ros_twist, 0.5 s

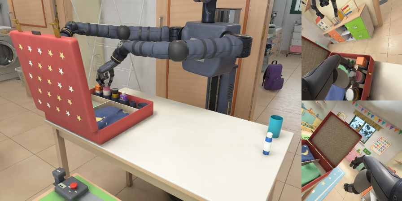R 755 -375 262, 38 31 -87, 68 55 49, 57, tips 15 11 125, 23 82 125, 7 83 125, -10 41 66, -21 39 59. L 568 -218 110, 0 0 -100, -88 47 0, 13, tips 14 -33 124, 24 -59 125, 6 -63 125, -10 -43 56, -22 -42 51. Base. Camera 1120 927 533, -55 -74 -38, -80 60 0

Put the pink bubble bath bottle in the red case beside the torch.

right_twist: {linear: {x: 0.000, y: 0.000, z: 0.000}, angular: {x: 0.00, y: 0.00, z: 0.00}}
right_gripper: {position: 0.057}
right_thumb: {thumb_x: 0.000, thumb_y: 0.000, thumb_z: 0.000}
right_index: {index_x: 0.000, index_y: 0.000, index_z: 0.000}
right_middle: {middle_x: 0.000, middle_y: 0.000, middle_z: 0.000}
right_ring: {ring_x: 0.000, ring_y: 0.000, ring_z: 0.000}
right_little: {little_x: 0.000, little_y: 0.000, little_z: 0.000}
left_twist: {linear: {x: 0.000, y: 0.000, z: -0.025}, angular: {x: 0.00, y: 0.00, z: 0.00}}
left_gripper: {position: 0.000}
left_thumb: {thumb_x: 0.000, thumb_y: 0.000, thumb_z: 0.000}
left_index: {index_x: 0.000, index_y: 0.000, index_z: 0.000}
left_middle: {middle_x: 0.000, middle_y: 0.000, middle_z: 0.000}
left_ring: {ring_x: 0.000, ring_y: 0.000, ring_z: 0.000}
left_little: {little_x: 0.000, little_y: 0.000, little_z: 0.000}
cmd_vel: {linear: {x: 0.000, y: 0.000}, angular: {z: 0.000}}
